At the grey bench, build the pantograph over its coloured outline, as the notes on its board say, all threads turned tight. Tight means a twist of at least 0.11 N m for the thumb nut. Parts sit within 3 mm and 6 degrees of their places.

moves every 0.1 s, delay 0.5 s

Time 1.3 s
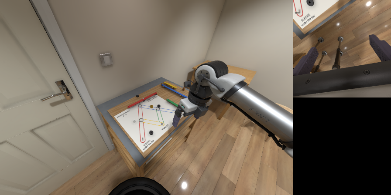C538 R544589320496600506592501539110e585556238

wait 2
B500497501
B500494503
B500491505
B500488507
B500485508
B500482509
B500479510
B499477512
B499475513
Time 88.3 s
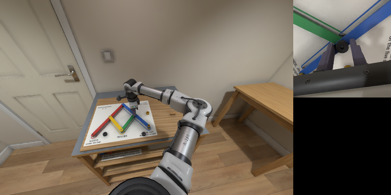C538 R476632371500600501460499592033e551573318

R500500500499486500500
hold
R500500500500500500500
hold
R500500500500504500493
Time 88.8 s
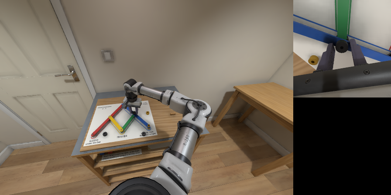C538 R476632371500600502400500509033e551575318

R500500500500525500504
R500500500500547500500
R500501500500558500500
R500501500500559500500e500500500
R500501500501560500500
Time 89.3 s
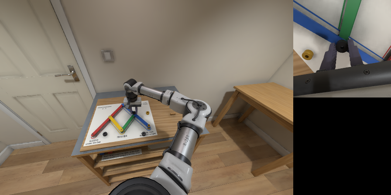C538 R476632371500600501400500496025e551575318

R500501500501560500500
R500501500501560501500
R500501500500560501500
R500501500500560500500
R500501501500560500500
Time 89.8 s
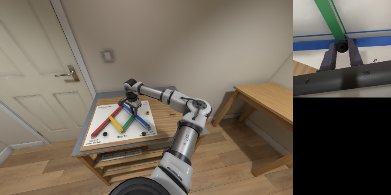C538 R476632371500600501426500568025e551574319

R500501501501561500500
R500501500501561500500
R500501500501560500500e501497499
R500501500500560500500
R500501500500560500500
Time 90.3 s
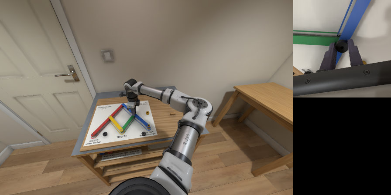C538 R476632371500600501526499597025e550571318

R500501500500560500500
R500501500500560500500
R500501500500560500500
R500501500500560500500
R500501500500561500500
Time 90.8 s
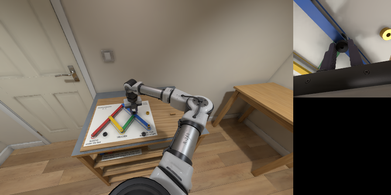C538 R476632371500600501598500521025e550569318

R500501500500561500500
R500501500500556500500e498495500
R500501500500536500500
hold
hold
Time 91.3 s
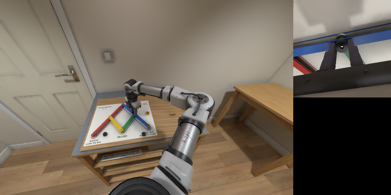C538 R476632371500600501564501423025e550565318

hold
R500501500500500499510
R500501500500500499508
hold
hold
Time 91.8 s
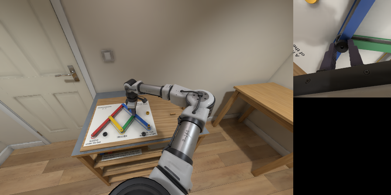C538 R476632372500600501492501400025e549562317

hold
hold
R500500500500486500500
R500499500500463500500
R500499500500447500500
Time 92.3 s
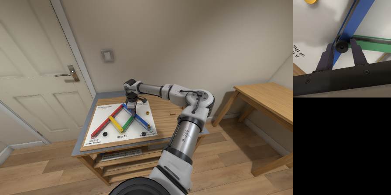C538 R476632371500600501492501400033e549562317

R500500500500441500500
R500500500500440500500
R500500500499440500500
R500500500499440500500
R500500500500439500500
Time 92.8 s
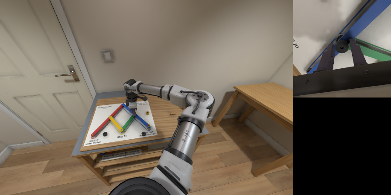C538 R476632371500600501526501404033e549563318

R500500500500439500500
R500500500500440500500e501510501
R500500501500440500500
R500500500500440500500
R500500500500440500500
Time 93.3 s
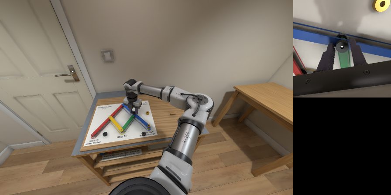C538 R476632371500600501598500479033e550567318

R500500500500440500500
R500500500500440500500
R500500500500440499500
R500500500500440499500
R500500500499440500500
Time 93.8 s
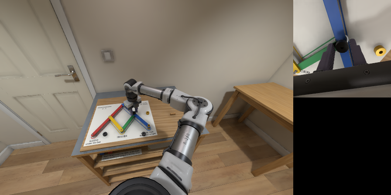C538 R476632371500600501563499577033e550571318

R500500500499440500500
R500500500500440500500
R499501500500440500500
R500501500500440500500e501507500
R500500500500453500483
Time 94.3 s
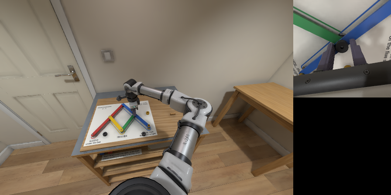C538 R476632371500600502460499592033e551573318

R500499500500476499500
R500500500
hold
hold
hold
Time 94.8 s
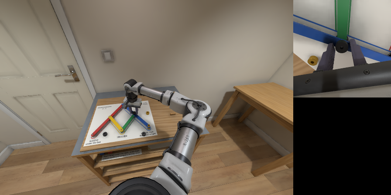C538 R476632371500600501400499509033e551575318

R500500500500512500500
R500500500500534501500
R500501500500551501500
R500501500500557500500
R500501500500557500500
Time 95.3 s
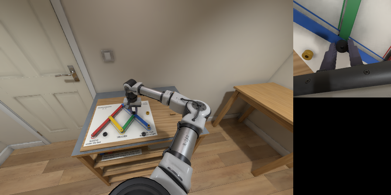C538 R476632372500600502400500497025e551575319

R500501500500557500500
R500501500501558500500e500500500
R500501500501558500500
R500501500501557500500
R500501500501557500500
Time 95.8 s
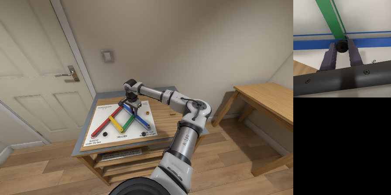C538 R476632372500600501424500565025e551574318

R500501500501557500500
R500501500501557500500
R500501500501557500500
R500501500501558500500
R500501500501558500500
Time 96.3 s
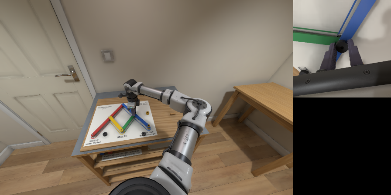C538 R476632371500600501518499598025e551573318

R500501500500557500500
R500501500500557500500
R500501500500558499500
R501501500500558499500
R501501500500557500500e500496499
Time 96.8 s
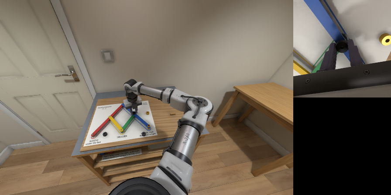C538 R476632371500600501594500534025e550570318

R501501500501551500500
R500501500501541500500
R500501500500534500500
R500501501500531500500
R500501501500529500500
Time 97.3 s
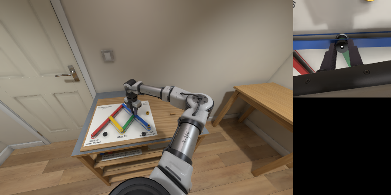C538 R476632371500600501577501436025e550566318

R500501500500529500500
R499501500500524500500
hold
hold
R500501500500501500500
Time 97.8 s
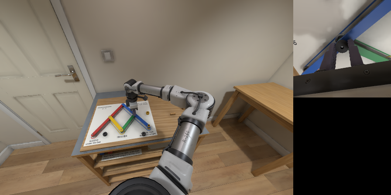C538 R477632371500600501519501402026e549564317

hold
hold
R500501500500505500500
R500501500500509500500
R501501500500507500500
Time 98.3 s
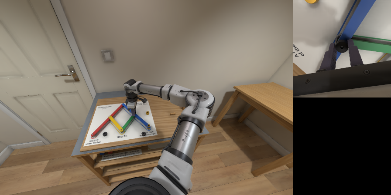C538 R476632371500600501493501400025e549562317

hold
hold
R500501500500501500511
hold
hold
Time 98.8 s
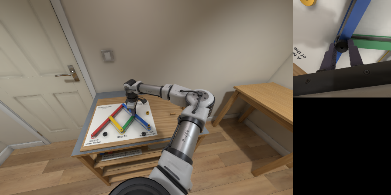C538 R476632371500600501485501401025e549562317

hold
hold
hold
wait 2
R500493501
R502486500500498500508
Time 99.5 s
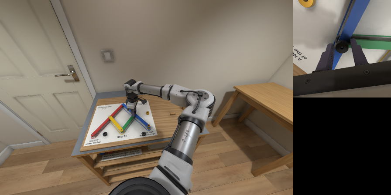C538 R476633371500600501484501401036e549562317

R512478499500491500500
R524475497500482500500
R540479496500471500500e526499478
R551487495499463500500
R557495495499458500500
R557498495500457500500
R557499494500457500500
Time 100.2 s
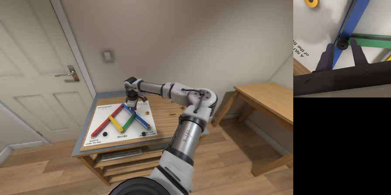C538 R478627371500600501489501401036e550559316

R557499494500457499500
R557499495500456499500
R557499495500456500500
R558499495500456500500
R558499494500457500500
